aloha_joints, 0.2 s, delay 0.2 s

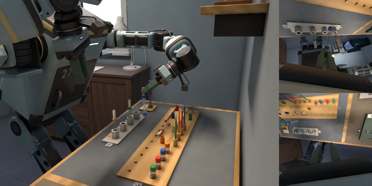R joints 119 73 -63 129 -64 99 -132, 357 -278 282, 0 25 -97, 24 -94 -24, 26. L joints 117 20 -98 80 144 -87 52, 421 16 163, -72 -36 -60, 14 -91 39, 9. Torso joints 385. Base. Camera 742 -757 414, -39 87 -30, 92 40 -2
[2.043, 0.349, -1.718, 1.388, 2.506, -1.526, 0.903, 0.08, 2.085, 1.267, -1.095, 2.258, -1.118, 1.722, -2.299, 0.24, 0.385, 0.000, 0.000, 0.000]

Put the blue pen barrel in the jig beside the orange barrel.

[1.984, 0.366, -1.668, 1.539, 2.519, -1.397, 1.495, 0.00, 2.086, 1.266, -1.095, 2.258, -1.117, 1.723, -2.299, 0.24, 0.385, 0.000, 0.000, 0.000]
